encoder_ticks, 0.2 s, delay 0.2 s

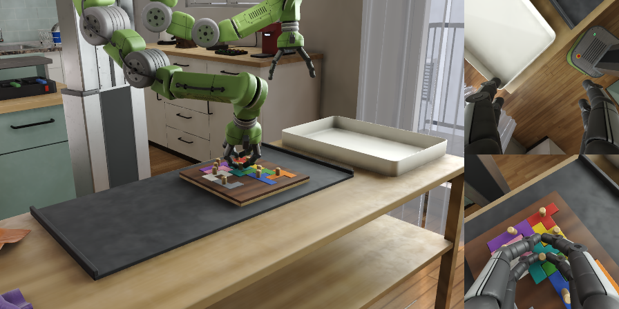R joints -5 23 16 50 151 140 93, 493 -59 57, -37 37 -85, 74 68 -2, 0, tips 18 -7 146, 18 6 146, -18 13 147, -18 -12 147. L joints 38 -29 87 57 126 150 115, 400 408 216, 9 -7 -99, -85 -52 -4, 126, tips 18 74 147, 18 -74 147, -18 -74 147, -18 74 147. Torso joints 786. Base. Camera 1186 -1064 484, -55 77 -32, 82 58 -2
1991,2314,2227,2621,3769,3642,3106,0,18,-7,146,18,6,146,-18,13,147,-18,-12,147,2479,1721,3042,2694,3479,3752,3356,126,18,74,147,18,-74,147,-18,-74,147,-18,74,147,786,0,0,2048

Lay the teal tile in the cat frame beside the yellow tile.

1992,2299,2233,2638,3772,3640,3106,0,18,-5,145,18,3,144,-18,7,145,-18,-6,145,2479,1721,3042,2695,3479,3752,3356,126,18,74,147,18,-74,147,-18,-74,147,-18,74,147,786,0,0,2048
